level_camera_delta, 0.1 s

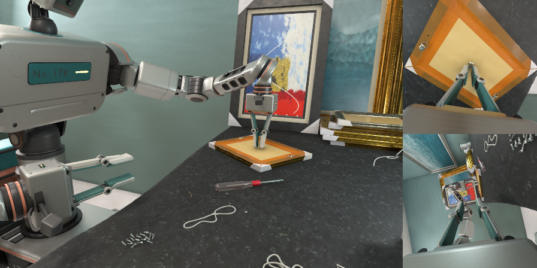R -165 224 529, 72 0 69, -1 100 1, 34. L 213 287 931, 0 100 -1, -86 1 52, 10. Camera 1123, 0 26 96, 100 -1 0

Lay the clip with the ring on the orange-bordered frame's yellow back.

R500500500 L504503505500500500490
